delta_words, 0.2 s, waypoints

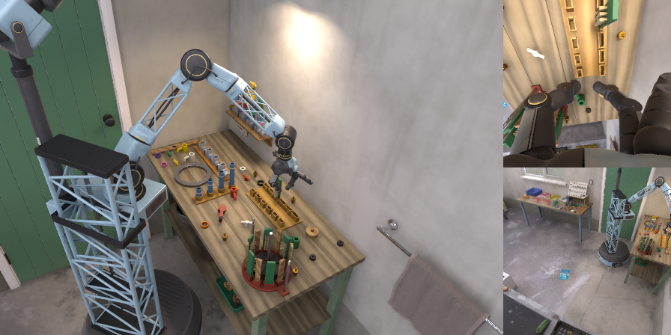R 200 1077 1310, 6 100 4, 92 -7 38, 21, tips 0 -23 176, 30 122 159, 0 21 178, -30 125 157. Base. Camera 1291, 3 59 80, 100 -5 0

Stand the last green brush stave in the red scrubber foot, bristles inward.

R left 2 up 1 away 59 ccw 4 close 1t500501500i500503497m500500500r500500501 B500500500
